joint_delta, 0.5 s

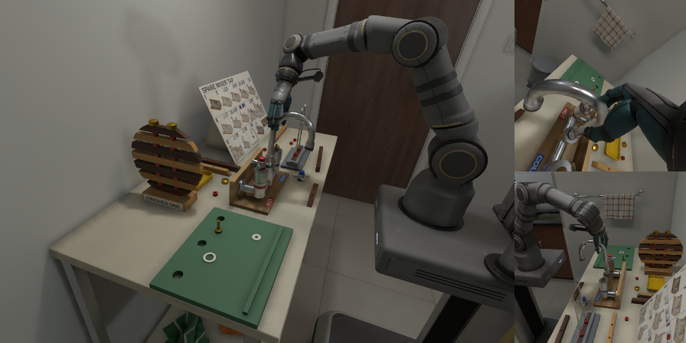R joints 7 26 -17 81 43 87 -107, 485 -43 229, -5 1 -100, 22 97 0, 39, tips 12 14 104, 20 65 106, 6 65 105. Torso joints 574. Base. Camera 303 693 493, 27 -83 -49, -94 -34 6

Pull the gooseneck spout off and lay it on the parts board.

R498472499543493491487493t500505501i500493500m500495500 B500500500
